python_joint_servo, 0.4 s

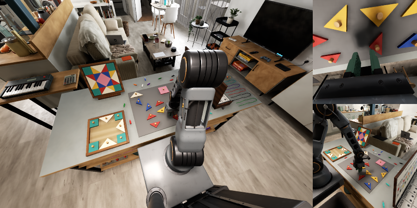R joints 20 20 138 1 22 -16, 344 -100 79, 1 1 -100, -9 -100 -1, 26. Torso joints 518. Base. Camera 9 142 736, 55 -20 -81, -34 -94 0
arm.servo_j([0.343, 0.342, 2.410, 0.023, 0.382, -0.276])
arm.gripper.move(0.026)
torso.move(0.518)
base.move(0.000, 0.000, 0.000)

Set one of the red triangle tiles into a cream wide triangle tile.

arm.servo_j([0.463, 0.448, 2.378, 0.007, 0.307, -0.381])
